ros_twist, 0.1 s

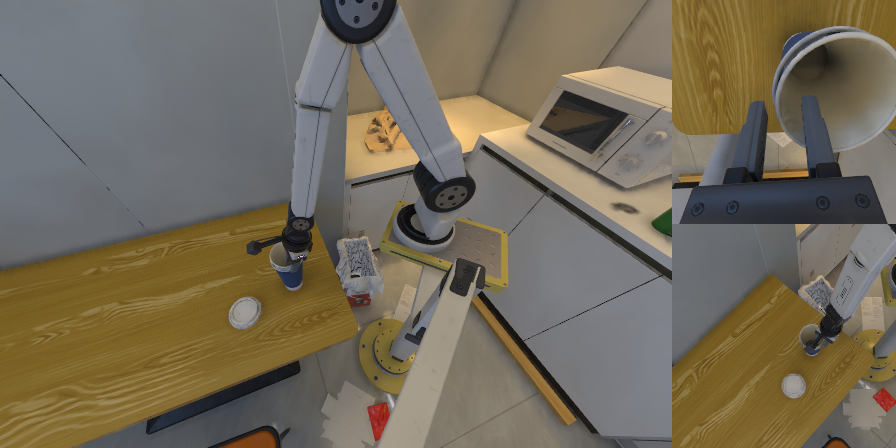R 392 156 905, 21 12 -97, 79 -60 10, 25. Camera 143 409 1444, 28 -60 -75, -91 -42 0

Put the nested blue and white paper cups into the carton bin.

twist: {linear: {x: -0.005, y: -0.113, z: 0.079}, angular: {x: -0.01, y: 0.00, z: -0.34}}
gripper: {position: 0.065}
